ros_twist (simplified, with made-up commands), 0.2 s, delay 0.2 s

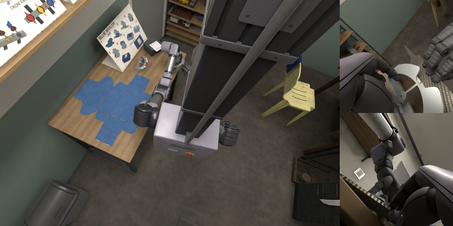R 649 75 839, 61 79 -6, -1 9 100, 0, tips 15 39 124, 21 53 125, 5 54 125, -11 54 121, -29 50 109. L 693 138 856, 1 -1 -100, -79 61 -2, 51, tips 18 -1 126, 25 -92 127, 5 -44 73, -11 -40 65, -27 -38 58. Base. Camera -300 98 1940, 43 -1 -90, 20 -97 10

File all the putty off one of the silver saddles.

right_twist: {linear: {x: 0.009, y: 0.011, z: -0.001}, angular: {x: 0.00, y: 0.00, z: 0.00}}
right_gripper: {position: 0.000}
right_thumb: {thumb_x: 0.000, thumb_y: 0.000, thumb_z: 0.000}
right_index: {index_x: 0.000, index_y: 0.000, index_z: 0.000}
right_middle: {middle_x: 0.000, middle_y: 0.000, middle_z: 0.000}
right_ring: {ring_x: 0.000, ring_y: 0.000, ring_z: 0.000}
right_little: {little_x: 0.000, little_y: 0.000, little_z: 0.000}
left_twist: {linear: {x: -0.002, y: 0.000, z: -0.009}, angular: {x: 0.00, y: 0.03, z: -0.01}}
left_gripper: {position: 0.061}
left_thumb: {thumb_x: 0.000, thumb_y: 0.000, thumb_z: 0.000}
left_index: {index_x: 0.000, index_y: 0.000, index_z: 0.000}
left_middle: {middle_x: 0.000, middle_y: 0.000, middle_z: 0.000}
left_ring: {ring_x: 0.000, ring_y: 0.000, ring_z: 0.000}
left_little: {little_x: 0.000, little_y: 0.000, little_z: 0.000}
cmd_vel: {linear: {x: 0.000, y: 0.000}, angular: {z: 0.00}}
